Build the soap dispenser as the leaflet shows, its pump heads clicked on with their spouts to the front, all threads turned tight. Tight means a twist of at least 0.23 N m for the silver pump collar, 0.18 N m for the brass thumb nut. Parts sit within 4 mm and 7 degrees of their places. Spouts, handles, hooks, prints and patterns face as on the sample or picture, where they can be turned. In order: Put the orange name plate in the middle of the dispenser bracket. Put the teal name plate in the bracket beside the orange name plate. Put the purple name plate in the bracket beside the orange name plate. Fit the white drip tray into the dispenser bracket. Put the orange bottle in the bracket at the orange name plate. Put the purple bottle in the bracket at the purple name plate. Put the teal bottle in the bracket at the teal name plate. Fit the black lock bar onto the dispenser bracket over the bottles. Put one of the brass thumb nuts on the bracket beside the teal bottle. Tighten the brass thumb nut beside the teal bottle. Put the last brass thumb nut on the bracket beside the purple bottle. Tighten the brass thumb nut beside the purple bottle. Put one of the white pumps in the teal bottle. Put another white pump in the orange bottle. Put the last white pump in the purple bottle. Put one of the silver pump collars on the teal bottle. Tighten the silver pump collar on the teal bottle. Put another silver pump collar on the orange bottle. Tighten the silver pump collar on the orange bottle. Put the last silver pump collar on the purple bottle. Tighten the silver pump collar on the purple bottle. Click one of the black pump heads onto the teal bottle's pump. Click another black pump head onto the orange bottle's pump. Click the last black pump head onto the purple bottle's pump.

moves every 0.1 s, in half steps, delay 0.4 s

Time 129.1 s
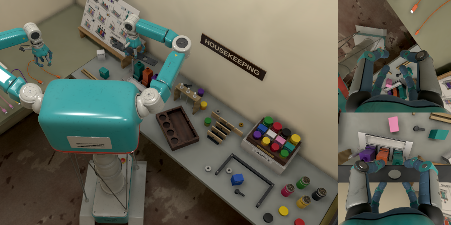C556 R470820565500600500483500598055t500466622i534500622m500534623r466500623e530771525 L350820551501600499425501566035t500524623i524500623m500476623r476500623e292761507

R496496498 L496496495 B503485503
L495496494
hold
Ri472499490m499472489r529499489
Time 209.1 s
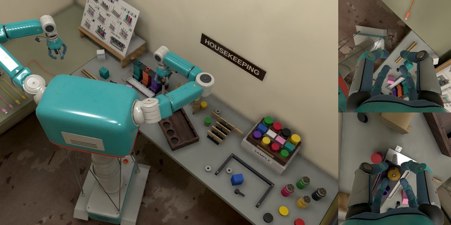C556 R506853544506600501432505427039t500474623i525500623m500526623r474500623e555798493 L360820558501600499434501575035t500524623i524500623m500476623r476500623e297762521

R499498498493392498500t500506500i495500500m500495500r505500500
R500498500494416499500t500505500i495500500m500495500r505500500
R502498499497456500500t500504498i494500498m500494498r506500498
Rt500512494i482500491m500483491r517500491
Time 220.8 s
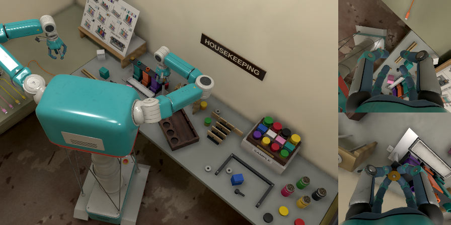C556 R506854544505600501442502582018t500484622i515500621m500515621r483500622e555803493 L360820558501600499434501575035t500524623i524500623m500476623r476500623e297762521

hold
R500496497500504500500
hold
Rt500523485i471501480m499470478r530501479
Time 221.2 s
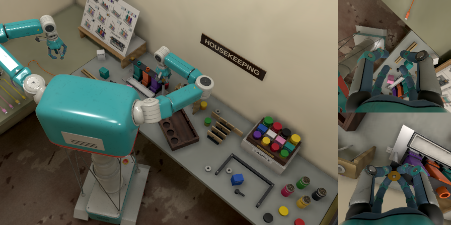C556 R506854544505600501457502590018t500484622i515500621m500515621r483500621e555804493 L360820558501600499434501575035t500524623i524500623m500476623r476500623e297762521

Rt500508496i489500495m500488495r512500495
Rt500499500i501500500m500501500r499500500
Rt500498500i502500500m500502500r498500500
Rt500497500i502500500m500502500r497500500
R499498498t500496500i503500500m500503500r497500500
Ri503500500
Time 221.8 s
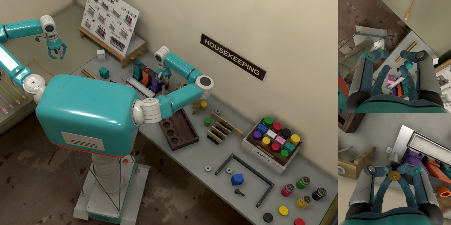C556 R506853544505600501457502590022t500482622i517500622m500517622r482500623e555803493 L360820558501600499434501575035t500524623i524500623m500476623r476500623e297762521

hold
Rt500498500i503500500m500503500r498500500
Ri504500501m500504500r497500500
R499496498t500498500
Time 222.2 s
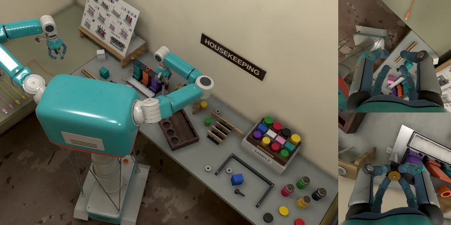C556 R506854544505600501458502591029t500478622i520500622m500520622r479500622e555803493 L360820558501600499434501575035t500524623i524500623m500476623r476500623e297762521

R499484498500498500500t500498501i503500501m500503501
R500468497500496500500
R505450496r499500501
R514436492500504500500
R538430481501526502500
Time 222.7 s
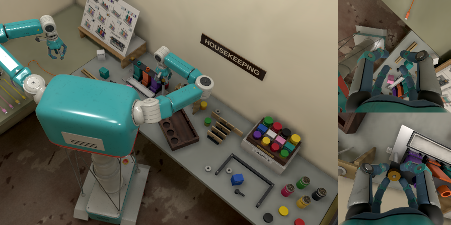C556 R506851544505600500457502590036t500475623i524500623m500524623r476500623e554803493 L360820558501600499434501575035t500524623i524500623m500476623r476500623e297762521

R566430471502550503500t500504500i497500500m500496500r504500500
R587446462502566506500t500505500i496500500m500495500r506500500
R594466459502570506500t500505500i496500500m500495500
R579500466501556504500t500503499i497500499m500496499r505500499
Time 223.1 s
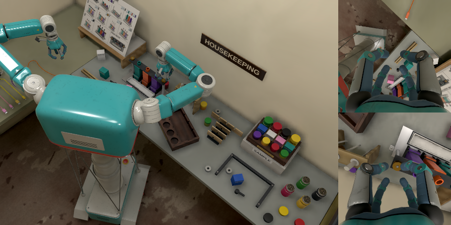C556 R512838542504600501469501595037t500475623i525500623m500525623r475500623e557796490 L360821558501600499434501575035t500524623i524500623m500476623r476500623e297762521

R553528478500538503500t500510495i486500494m500485493r515500493
R527538490500520503500t500503499i497500499m500496499r504500498
R509532496t500506498i491500497m500491497r509500496
R500518497t500495502i505500503m500507503r493500503
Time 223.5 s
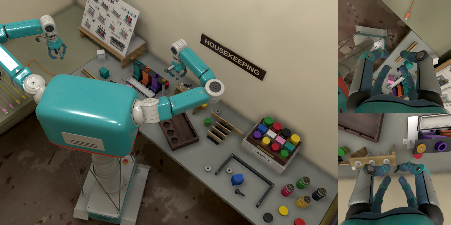C556 R530834534501600500515500599026t500481623i520500622m500520623r481500623e565790473 L360820558501600499434501575035t500524623i524500623m500476623r476500623e297762521

Rt500496502r493500503
Rm500507503
hold
hold
